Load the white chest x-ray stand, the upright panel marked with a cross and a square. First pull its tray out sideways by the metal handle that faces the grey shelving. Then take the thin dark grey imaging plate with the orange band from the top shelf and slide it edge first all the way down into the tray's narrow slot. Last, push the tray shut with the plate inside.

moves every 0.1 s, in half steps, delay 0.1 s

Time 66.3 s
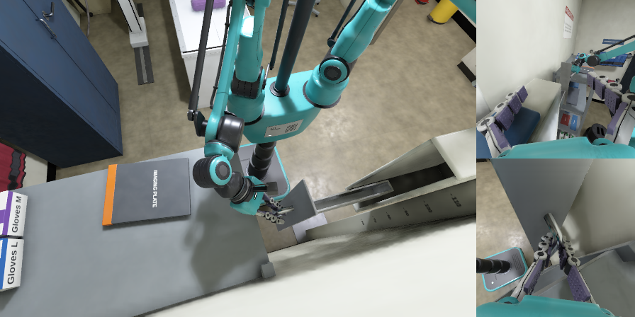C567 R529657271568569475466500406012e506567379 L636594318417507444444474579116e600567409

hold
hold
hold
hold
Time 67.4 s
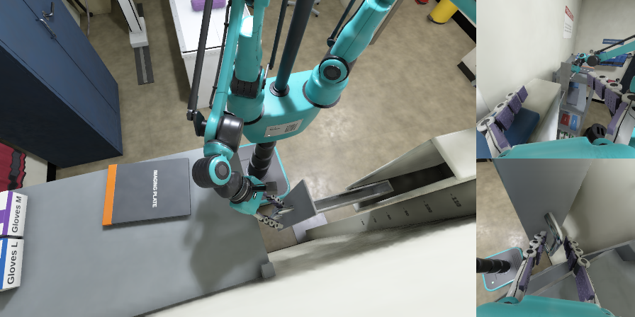C567 R528657271568569475466500406037e506567378 L636594318417507444444474579116e600567409

R473470515500502500500
R448450523
R427436530500504502500
R405434530502506502500
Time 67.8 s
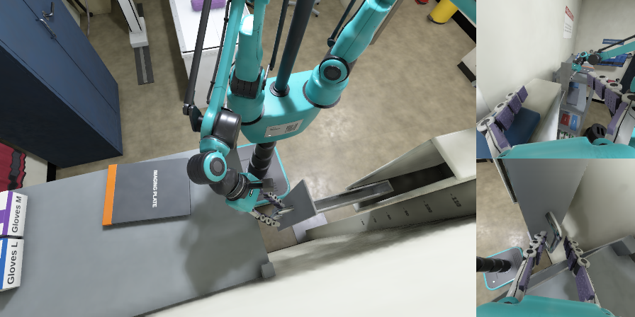C567 R525653273568569475465500406037e506567382 L636594318417507444444474579116e600567409

R390440527502510504500
R380452524502516504500
R373462521503518506500
R371470521505520506500
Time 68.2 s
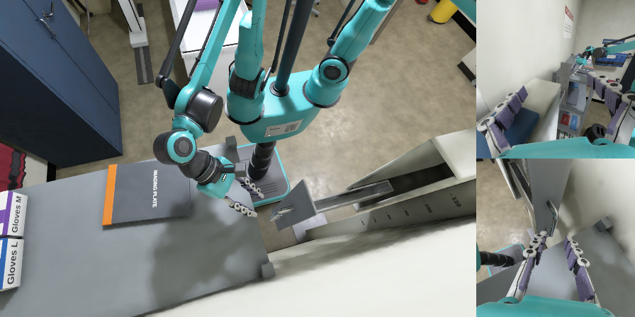C567 R509644277565570473461500408037e507566387 L636594318417507444444474579116e600567409

R371474521505520506500
R369480521505520506500
R367486521503520506500
R367492521503522506500
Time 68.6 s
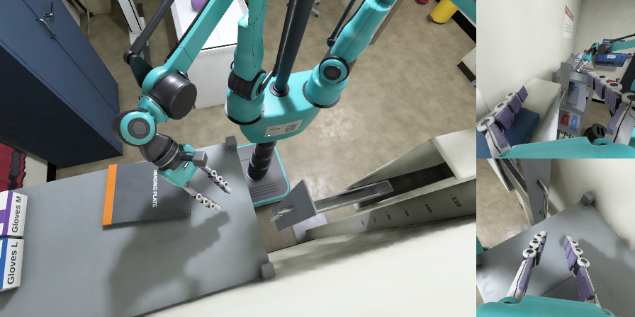C567 R488639280560573467451501413037e506566387 L636594318417507444444474579116e600567409

R367500521505522508500
R367506521505522508500
R367510521505520508500
R371514521505520508500
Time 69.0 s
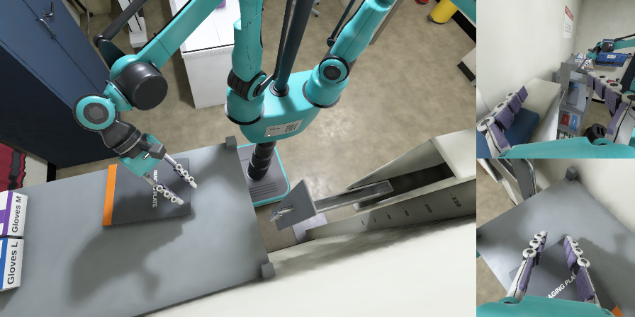C567 R465638284553575461440501420037e502567383 L636594318417507444444474579116e600567409

R377516520505520506500
R407524515503516506500
R441532512
R475526507
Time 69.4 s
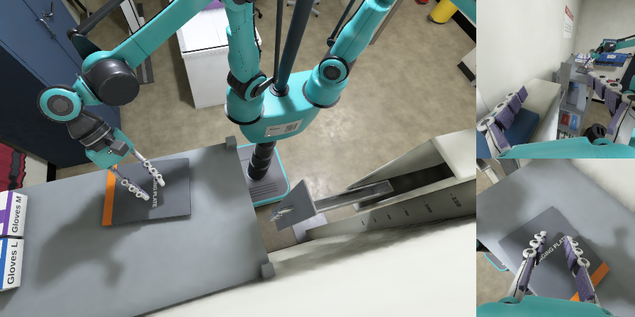C567 R441641287545578457430501428037e494568379 L635594318417507444444474579116e600567409

R492514505500502502500
hold
R500498504
hold
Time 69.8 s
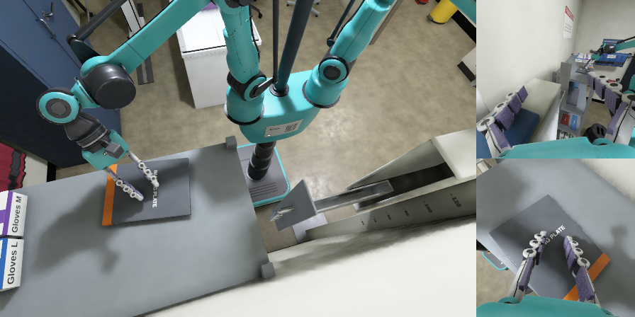C567 R438645288543579456429500430037e492569378 L635594318417507444444474579116e600567409

hold
hold
R500496504
R502494504
hold
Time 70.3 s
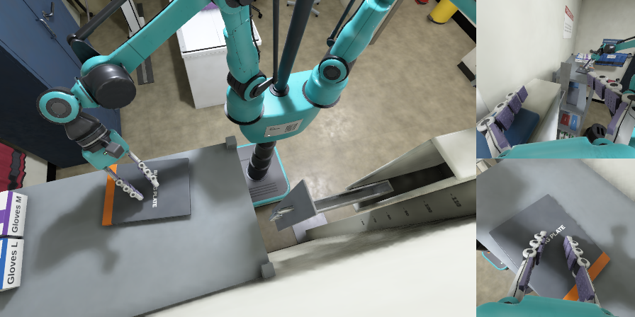C567 R438645288543579456429500430037e492569378 L635594318417507444444474579116e600567409

hold
R500496504
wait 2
R500500504500500500540
R500508504500500500540
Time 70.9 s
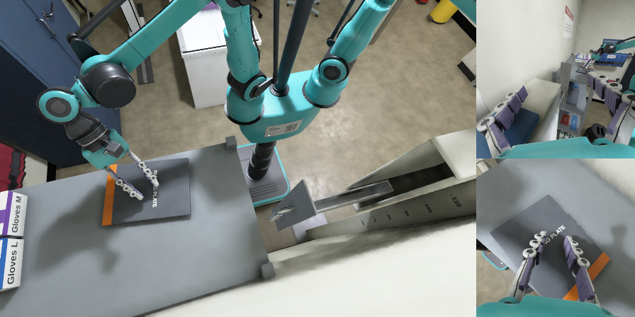C567 R438645288543579456429500430037e493569378 L635594318417507444444474579116e600567409

R500516504500500500540
R500520504500500500540
R500520502500500500524
R500514502
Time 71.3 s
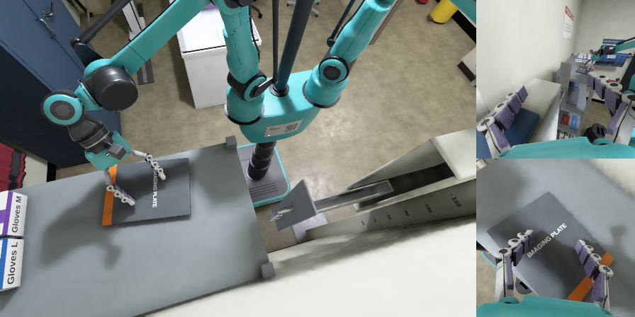C567 R438647288543579456429500430087e492569378 L636594318417507444444474579116e600567409

R500510502
R502506504
R500506504500502500500
R494506505500506500500
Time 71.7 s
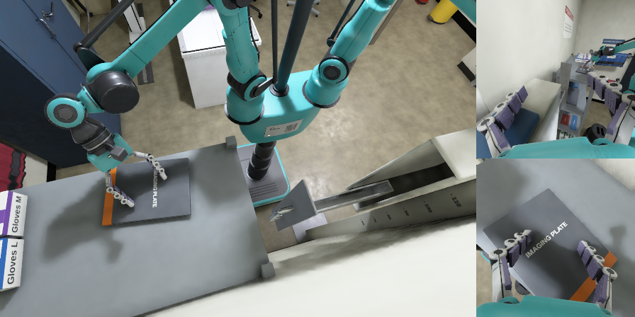C567 R438650288543579456429500430094e491569377 L636594318417507444444474579116e600567409

R486504505500512500500
R477504506500518500500
R467504509502524500500
R461504510500528502500
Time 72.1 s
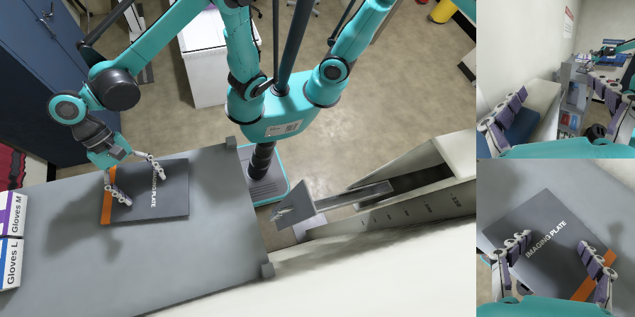C567 R436650289541578453424500435094e491569377 L636594318417507444444474579116e600567409

R457506510500532502500
R457506508500532500500
R455504509500534500500
R453504509502534502500
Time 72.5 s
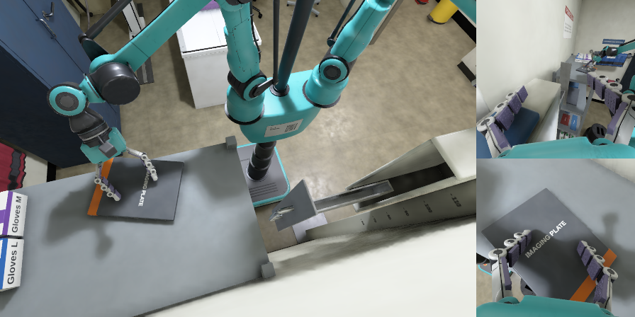C567 R429650290532578446414500449095e492569379 L636594318417507444444474579116e600567409

R451506509502536502500
R451506509502536502500
R453506511500536500500
R453504511500536500500
